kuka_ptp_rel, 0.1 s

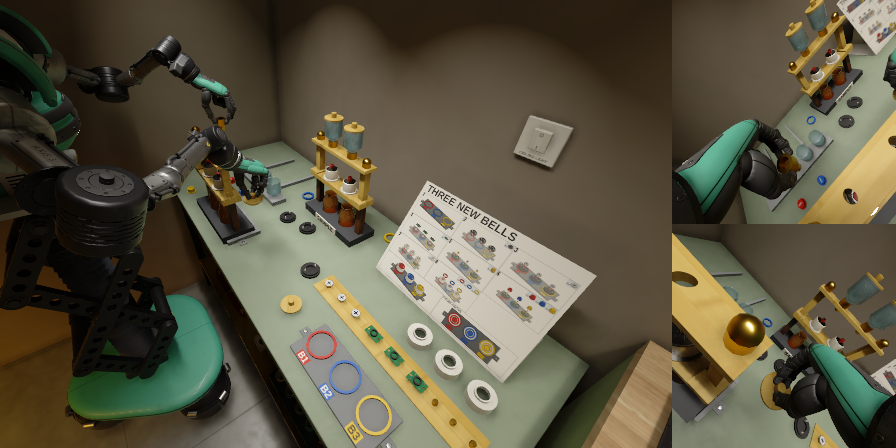R joints 47 67 -66 124 39 -58 49, 433 -188 957, 0 0 -100, 97 25 0, 7, tips 15 33 124, 24 54 125, 6 57 125, -10 43 56, -22 41 51. L joints 51 39 -48 121 41 -89 42, 464 85 1081, 1 1 -100, -96 28 -1, 21, tips 15 -27 124, 24 -62 125, 6 -65 125, -10 -42 56, -22 -41 51. Torso joints 361. Base. Camera 173 -912 1443, 48 61 -62, 80 -59 4

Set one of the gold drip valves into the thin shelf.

R: GRIP(0.0)
L: PTP_REL {A1 -0.55, A2 -0.56, A3 -0.69, A4 3.17, A5 -1.15, A6 -2.41, A7 2.85}
L: GRIP(6.5)
